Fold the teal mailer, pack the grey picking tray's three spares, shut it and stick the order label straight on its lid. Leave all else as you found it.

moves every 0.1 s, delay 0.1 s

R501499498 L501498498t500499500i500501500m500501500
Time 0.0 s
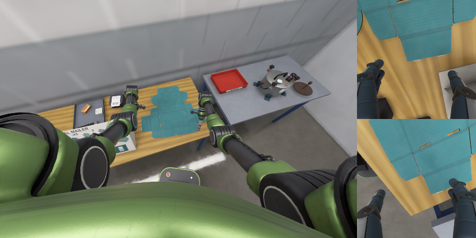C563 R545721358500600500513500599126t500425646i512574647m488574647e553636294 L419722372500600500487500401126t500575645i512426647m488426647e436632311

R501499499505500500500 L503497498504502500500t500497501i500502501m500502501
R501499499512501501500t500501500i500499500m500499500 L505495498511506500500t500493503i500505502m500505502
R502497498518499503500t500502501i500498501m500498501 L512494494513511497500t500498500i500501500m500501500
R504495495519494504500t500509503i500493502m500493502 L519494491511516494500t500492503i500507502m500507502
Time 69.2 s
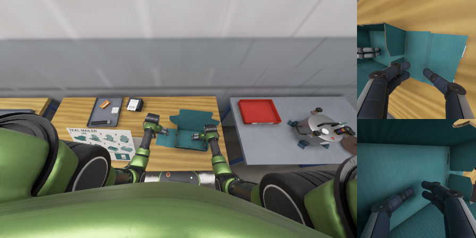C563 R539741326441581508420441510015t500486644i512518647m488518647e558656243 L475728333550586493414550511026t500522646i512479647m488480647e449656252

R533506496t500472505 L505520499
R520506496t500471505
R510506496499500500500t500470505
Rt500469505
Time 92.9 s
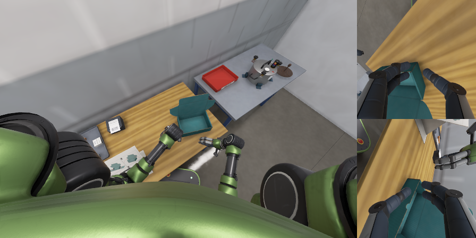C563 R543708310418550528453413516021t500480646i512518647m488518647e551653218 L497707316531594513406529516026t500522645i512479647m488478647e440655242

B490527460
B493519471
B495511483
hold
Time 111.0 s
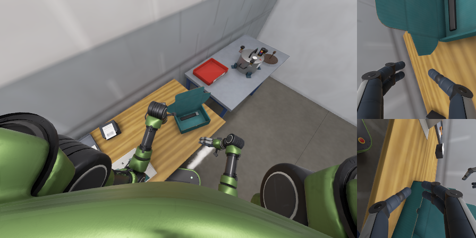C563 R543708310418550528453413516021t500480646i512518647m488518647e550653217 L472670356492564577503577436049t500533645i512468647m488468647e448656251

L454503550498488520500
L459507557496487518500t500502500i500497500m500498500
L461508560495488517500
L460508559494488516500t500502500i500498500m500498500
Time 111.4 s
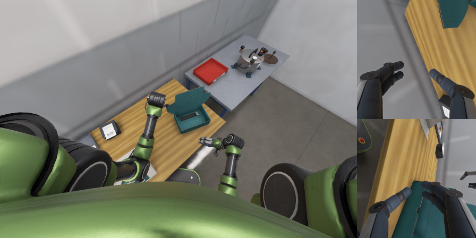C563 R543708310418550528453413516021t500480646i512518647m488518647e550653217 L457672374469562572495575434053t500536645i512465647m488466646e453654267

L454507553492488514500m500498500
L447506545491489512500t500502500i500498500m500497500
L440506534491490510500m500498500
L434507524490490507500t500502500i500498500m500498500
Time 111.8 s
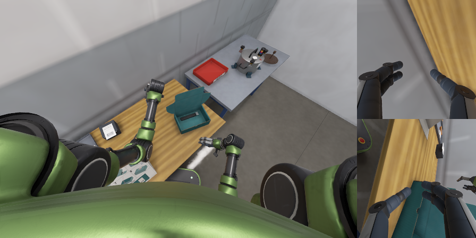C563 R543708309418550528453413516021t500480646i512518647m488518647e550653217 L440675390451562561494567426057t500537645i512464647m488463646e454649286

L431509514490491505500
L430510505490491503500t500502500i500498500m500498500
L430512495491492501500m500499500
L431514488491492498500t500502500i500498500m500498500
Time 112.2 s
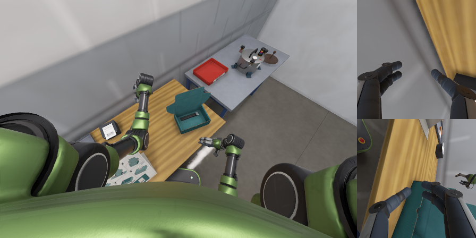C563 R543708309418550528453413516021t500480646i512518647m488518647e550653216 L417679393443566548499558419060t500539645i512462647m488462646e448645295

L433516481491493497500m500499500
L435516476492493496500m500499500
L437517472493493495500m500499500
L438517468493493494500t500501500i500499500
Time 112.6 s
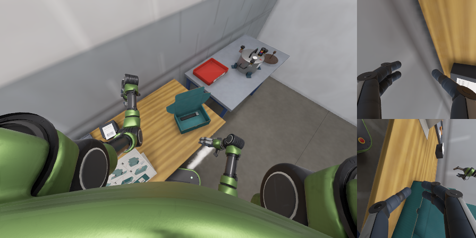C563 R543708309418550528453413516021t500480646i512518647m488518647e550653216 L395684386442573537508550414062t500540645i512461647m488461646e440644296

L441518463494493493500m500499500
L445518458494493493500t500501500i500498500m500498500
L448519454495493492500
L450519452495493492500t500501500
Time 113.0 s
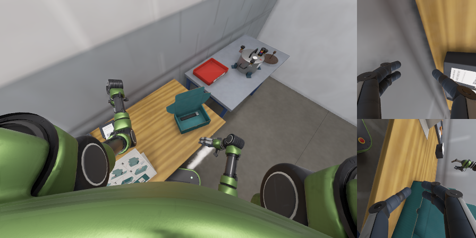C563 R543708309418550528453413516021t500480646i512518647m488518647e550653217 L376691373446580527519542411065t500541645i512460647m488460646e432644293

L450519451496493491500
L453519449496493491500t500502500i500499500m500499500
L459519445498493490500
L466518440500492490500i500498500m500499500
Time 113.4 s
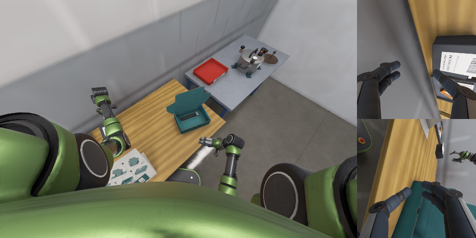C563 R543708309418550528453413516021t500480646i512518647m488518647e550653217 L360698356454587519530536412067t500543645i512459647m488459646e426645288

L472518436501492489500m500499500
L474517434502492489500t500501500m500498500
L476518433502492489500
L476518434502492489500t500501500i500499500
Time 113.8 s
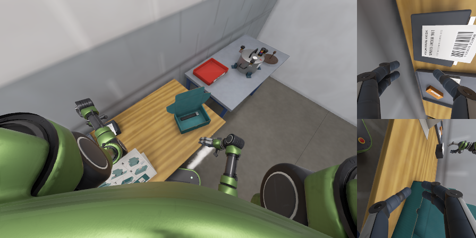C563 R543708310418550528453413516021t500480646i512518647m488518647e550653217 L350704335464592517542533415069t500543645i512458647m488457646e423648278

L476518434501492489500
L477516439501493490500
L485511457501495493500
L493506477
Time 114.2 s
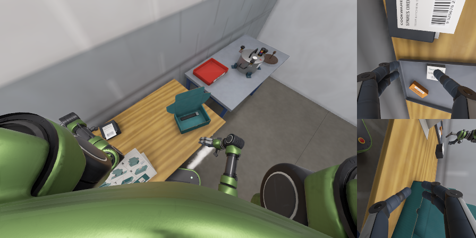C563 R543708310418550528453413516021t500480646i512518647m488518647e550653217 L343710316474595516553528420070t500544645i512457647m488457646e419649271

hold
hold
hold
hold
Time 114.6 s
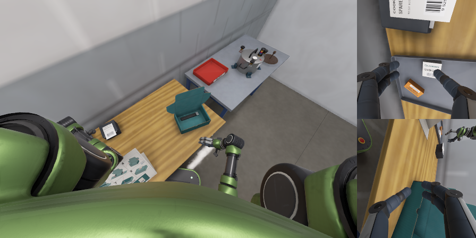C563 R543708310418550528453413516021t500480646i512518647m488518647e550653217 L342711314474595516554528420070t500544645i512457647m488457646e419649271

hold
hold
L501498498
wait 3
L492505478501498496500t500501500i500499500m500499500
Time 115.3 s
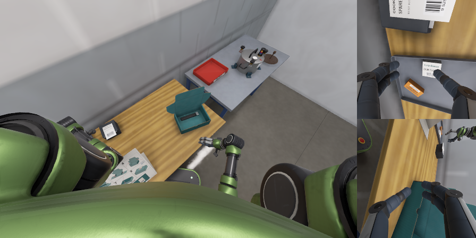C563 R543708310418550528453413516021t500480646i512518647m488518647e550653217 L342711314474595516554528420070t500544645i512457647m488457646e419649271

L485510460501495493500
L485510460
L492506476501497496500
hold
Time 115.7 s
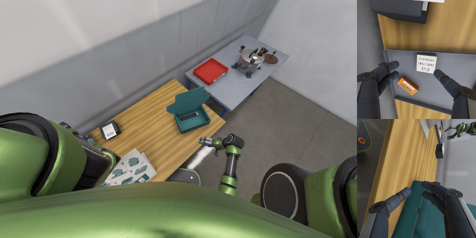C563 R543708310418550528453413516021t500480646i512518647m488518647e550653217 L338714304479597516558525423071t500545645i512457647m488457646e416648268

L500499498
hold
hold
L500511499497498495500
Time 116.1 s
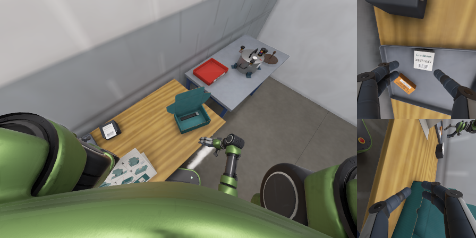C563 R543708310418550528453413516021t500480646i512518647m488518647e550653217 L338714303480597516559525423071t500545645i512456647m488456646e415648268

L500524499495496490500
L500537499494496489500
L500542500496497491500t500499500i500501500m500501500
L501538499498498495500t500495500i500503500m500504500
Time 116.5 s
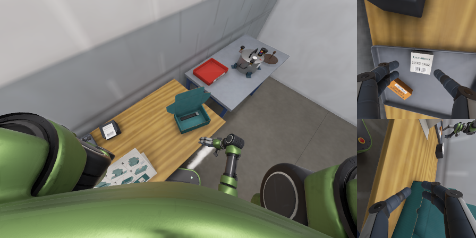C563 R543708310418550528453413516021t500480646i512518647m488518647e550653217 L338723303489599511564515424071t500545645i512456647m488456646e406643273

L502530499t500499500i500501500m500501500
L502517498i500501500
L502508499
hold
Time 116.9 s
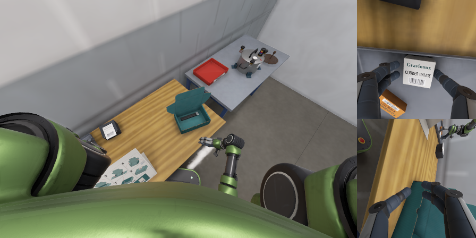C563 R543708310418550528453413516021t500480646i512518647m488518647e550653217 L338732302492599509565512425068t500543645i512458647m488458646e402640275

L501500499t500496500i500504500m500504500
Lt500495500i500505500m500505500
Li500505500m500505500
Lt500495500i500505500m500505500
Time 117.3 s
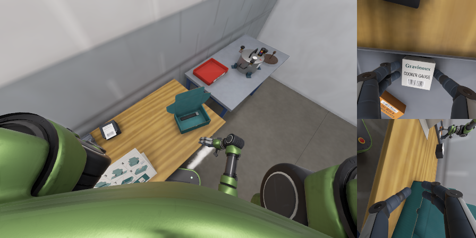C563 R543708310418550528453413516021t500480646i512518647m488518647e550653217 L338733303492599509565512425062t500540645i512461647m488461646e401640275

Lt500495500i500505500m500505500
Lt500495500m500505500
Lt500499500i500501500m500501500
Lt500496500i500503500m500503500
Lt500492499i500506499m500505499
Lt500491499m500506499
Lt500490499i500507499m500507499
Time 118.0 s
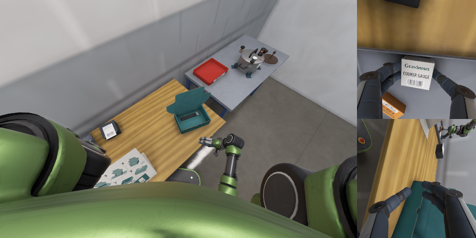C563 R543708310418550528453413516021t500480646i512518647m488518647e550653217 L338733303492599509565512425054t500536645i512465647m488465646e401640275

Li500507499m500507499
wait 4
L499477500501501502500
L499455501502501505500
L499443505504501510500
L502445511507499515500
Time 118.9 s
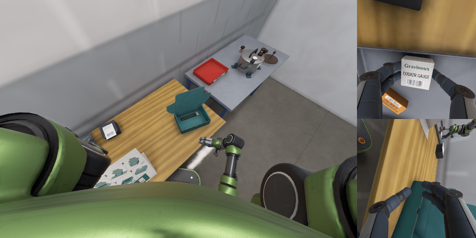C563 R543708310418550528453413516021t500480646i512518647m488518647e551653217 L338725303489599511564515425054t500536645i512465647m488465646e408644272

L501453526507494517500
L501460541507488517500
L501465554507483515500
L504469560507481512500
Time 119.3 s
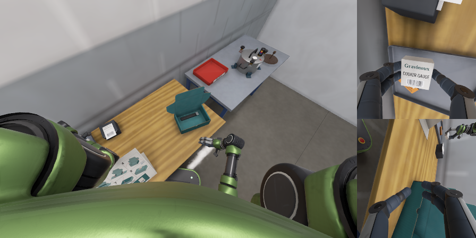C563 R543708310418550528453413516021t500480646i512518647m488518647e550653217 L337709313470594516565533432054t500536645i512466647m488465646e416648272

L510471562507479509500
L516471562507478507500
L522472561507478505500
L527473559506477503500
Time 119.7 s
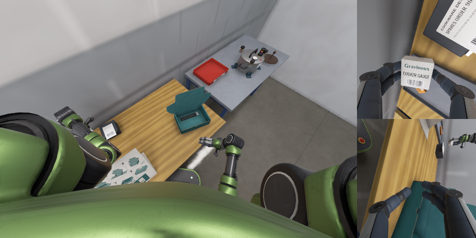C563 R543708310418550528453413516021t500480646i512518647m488518647e551653217 L340700333456589514575545452054t500536645i512466647m488465646e417646279

L533474557506478502500
L538476554505478500500
L543477550505479500500
L548478546504479499500
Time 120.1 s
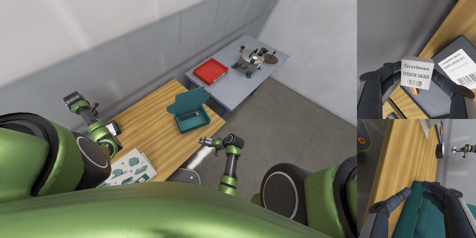C563 R543708310418550528453413516021t500480646i512518647m488518647e550653217 L350691353451587507584549475054t500536645i512466647m488465646e418643288

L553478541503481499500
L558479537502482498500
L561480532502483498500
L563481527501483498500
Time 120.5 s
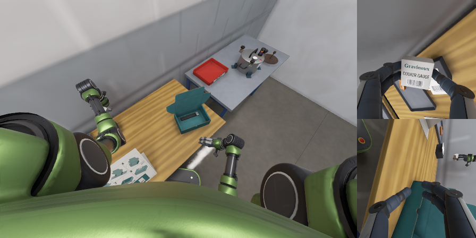C563 R543708309418550528453413516021t500480646i512518647m488518647e550653217 L368685366452588499587548496054t500536645i512466647m488465646e424641295

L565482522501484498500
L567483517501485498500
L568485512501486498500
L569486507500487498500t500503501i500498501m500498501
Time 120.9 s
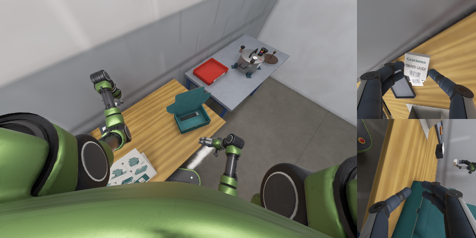C563 R543708309418550528453413516021t500480646i512518647m488518647e550653216 L389679374454588491588547513042t500529644i512471646m488470646e431641298

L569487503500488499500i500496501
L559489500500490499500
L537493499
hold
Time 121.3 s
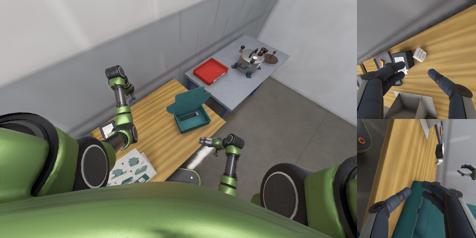C563 R543708309418550528453413516021t500480646i512518647m488518647e550653217 L411675375457589485586546524048t500533646i512468647m488468647e438642298

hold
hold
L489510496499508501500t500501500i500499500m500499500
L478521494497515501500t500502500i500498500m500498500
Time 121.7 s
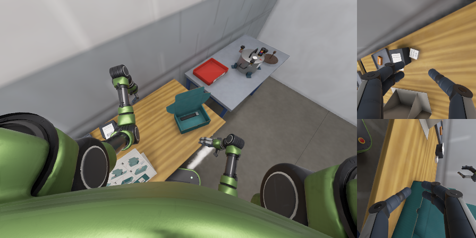C563 R543708309418550528453413516021t500480646i512518647m488518647e550653217 L413675375457589485586545525049t500533646i512468647m488468647e438642298

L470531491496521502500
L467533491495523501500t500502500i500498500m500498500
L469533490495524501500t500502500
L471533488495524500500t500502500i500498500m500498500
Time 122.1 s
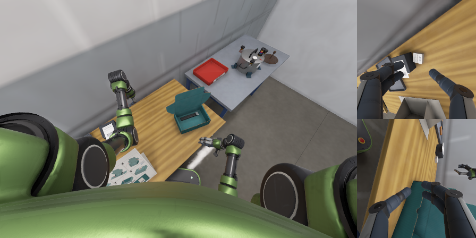C563 R543708309418550528453413516021t500480646i512518647m488518647e550653217 L403685373453588491588547503052t500535646i512466647m488466647e436644295

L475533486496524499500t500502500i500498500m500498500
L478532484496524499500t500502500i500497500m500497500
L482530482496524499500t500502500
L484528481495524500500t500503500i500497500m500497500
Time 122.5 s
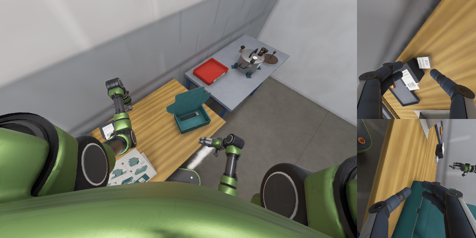C563 R543708309418550528453413516021t500480646i512518647m488518647e550653217 L395696369452588500585546476057t500537646i512464647m488464647e434645291

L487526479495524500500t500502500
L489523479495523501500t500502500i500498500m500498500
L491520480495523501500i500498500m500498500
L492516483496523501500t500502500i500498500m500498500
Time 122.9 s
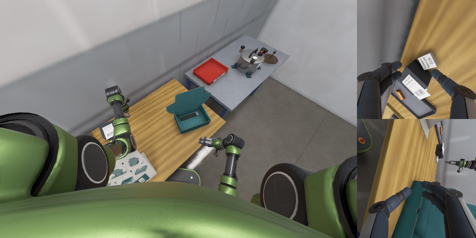C563 R543708309418550528453413516021t500480646i512518647m488518647e550653217 L390705363453588508575544451061t500540646i512461647m488461647e434648286

L494512487496524500500
L494508491496524500500t500502500i500498500m500498500
L494506493495524500500t500502500
L494504495495524500500t500502500i500498500m500498500
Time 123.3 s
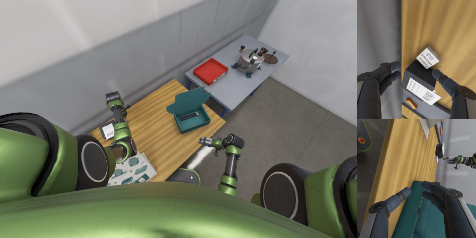C563 R543708310418550528453413516021t500480646i512518647m488518647e550653217 L388709359456589516559541430065t500541646i512460647m488460647e435649283

L495502497495524500500i500498500
L496501498495523499500t500502500i500498500m500498500
L496500498494523499500
L497499497493523498500t500502500i500498500m500498500
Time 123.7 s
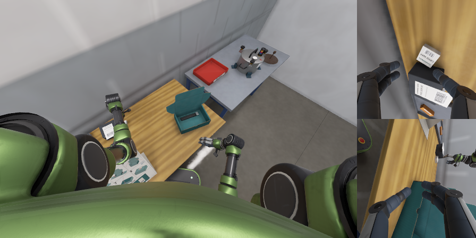C563 R543708310418550528453413516021t500480646i512518647m488518647e550653217 L386710359462590522537537415069t500543646i512458647m488458647e435649282

L497498497493523498500
L497498497493522498500
L498499497495515499500
L499499498497508499500
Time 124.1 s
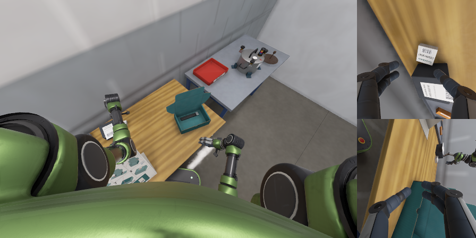C563 R543708310418550528453413516021t500480646i512518647m488518647e550653217 L385710358471593524514529405071t500545646i512456647m488457647e434649283

hold
hold
hold
L501517501494498497500
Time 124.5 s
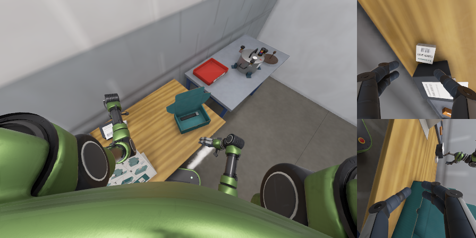C563 R543708310418550528453413516021t500480646i512518647m488518647e550653217 L385710358472593523510527404071t500545646i512456647m488457647e434649283

L500535502488496495500
L500550502486495494500
L499553501489496495500t500499500i500501500m500501500
L499546499t500496500i500503500m500503500
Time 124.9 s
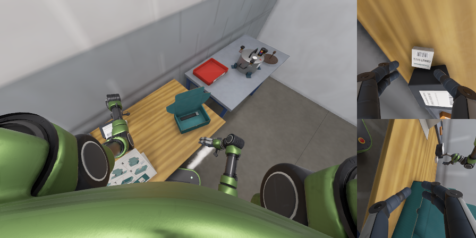C563 R543708310418550528453413516021t500480646i512518647m488518647e550653217 L385722359476596511515515402071t500545646i512456647m488457647e428642295

L500535497497499498500t500499500i500501500m500501500
L501521496t500496500i500503500m500503500
Lt500501500i500501500m500499500
Lt500501500i500500499m500499500
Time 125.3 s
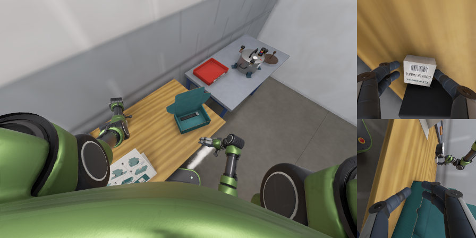C563 R543708309418550528453413516021t500480646i512518647m488518647e550653216 L385733358478597506517510402066t500542645i512458647m488459647e425637302

L501501499t500496500i500504500m500504500
Lt500495500i500510500m500511500
Li500505500
Lt500495500i500505500m500505500
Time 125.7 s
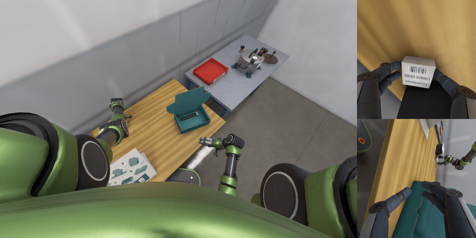C563 R543708310418550528453413516021t500480646i512518647m488518647e550653217 L384734358478597506517510402059t500540645i512464647m488464647e425637303

Lt500495500i500504500
Lt500496500i500503500m500503500
Lt500492499i500505499m500506499
Lt500488498i500507498m500509498
Li500507499
Lt500488498i500508499m500509498
hold
